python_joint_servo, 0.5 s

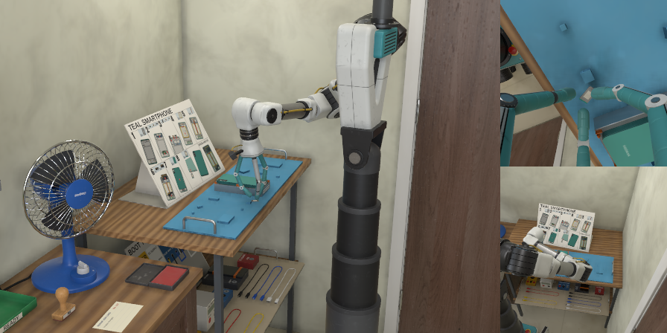R joints 37 34 -74 121 46 -105 124, 388 -109 37, -4 -14 -99, 68 -73 7, 22, tips 0 -18 200, 15 9 200, -15 8 200. Torso joints 500. Base. Camera -507 1681 809, 43 -84 -32, -89 -46 1
arm.servo_j([0.654, 0.599, -1.283, 2.106, 0.802, -1.830, 2.172])
arm.gripper.move(0.022)
arm.move_thumb(0.000, -0.018, 0.200)
arm.move_index(0.015, 0.009, 0.200)
arm.move_middle(-0.015, 0.008, 0.200)
torso.move(0.500)
base.move(0.000, 0.000, 0.000)

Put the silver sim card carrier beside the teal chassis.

arm.servo_j([0.788, 0.729, -1.420, 2.183, 0.882, -1.633, 1.279])
